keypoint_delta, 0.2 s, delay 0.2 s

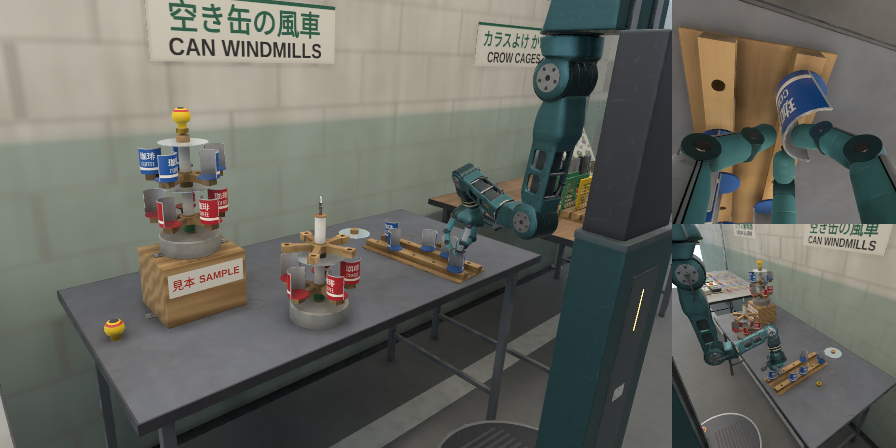R 388 559 1441, -26 97 2, -88 -23 -42, 15, tips 0 -16 152, 13 8 152, -13 8 152. Base. Camera 643, 1 32 95, 100 -2 0

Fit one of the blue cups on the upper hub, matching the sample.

R500506499497499499505501503t500503500i498499500m502499500 B500500500
